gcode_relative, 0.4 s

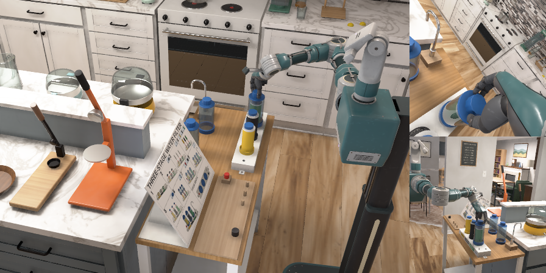R 412 -444 1079, -1 0 -100, 33 -94 0, 41, tips 14 18 124, 24 74 125, 5 75 126, -10 42 56, -22 41 51. Base. Camera 416 1377 2185, 10 -79 -60, -99 -14 2

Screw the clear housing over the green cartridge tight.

G91 G1 X-2.0 Y0.5 Z0.7 A-0.2 B0.0 C42.4 S45.7
M100 (index) 0.0 1.3 0.0
M100 (middle) 1.0 0.5 0.1
M100 (ring) 0.3 0.0 3.5
M100 (little) 0.6 -2.6 4.1
